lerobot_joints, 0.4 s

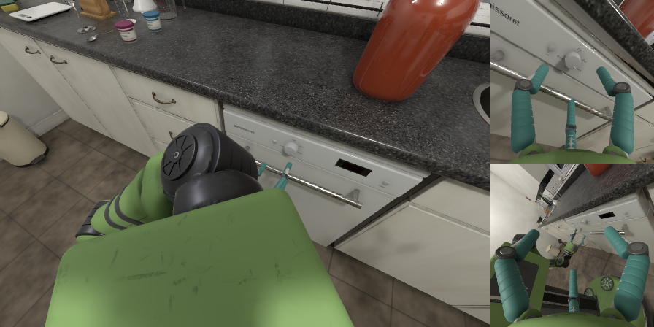R joints 34 23 -7 111 -70 84 -23, 418 -42 992, -10 99 -11, 96 6 -28, 102. L joints -55 13 -16 137 -99 -66 -19, 259 339 779, 71 71 0, 33 -33 89, 82. Torso joints 581. Camera 72 70 1241, 17 56 -81, 96 -30 0
{"right_j1.pos": 33.6, "right_j2.pos": 22.8, "right_j3.pos": -6.9, "right_j4.pos": 111.4, "right_j5.pos": -70.3, "right_j6.pos": 84.4, "right_j7.pos": -22.9, "right_grip.pos": 100, "left_j1.pos": -54.8, "left_j2.pos": 13.4, "left_j3.pos": -15.8, "left_j4.pos": 137.5, "left_j5.pos": -99.4, "left_j6.pos": -66.1, "left_j7.pos": -18.6, "left_grip.pos": 80, "t1.pos": 581.4}

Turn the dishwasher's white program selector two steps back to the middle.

{"done": true}
